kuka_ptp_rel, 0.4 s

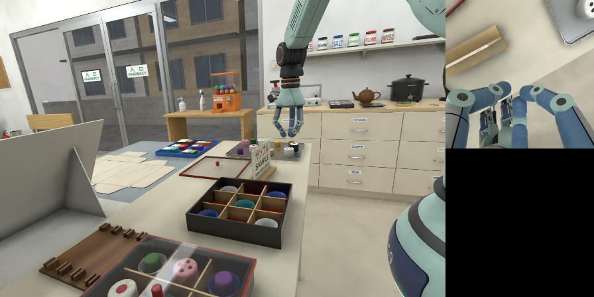R joints 53 30 101 8 47 95, 294 -400 140, 0 1 -100, -90 -44 0, 9, tips 0 -21 147, 7 4 147, -8 4 147. Torso joints 290. Base. Camera 206 392 320, 38 -88 -27, -92 -38 -7

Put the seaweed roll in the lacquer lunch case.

PTP_REL {A1 6.16, A2 10.29, A3 -18.51, A4 -0.21, A5 8.71, A6 1.54}
GRIP(9.0)
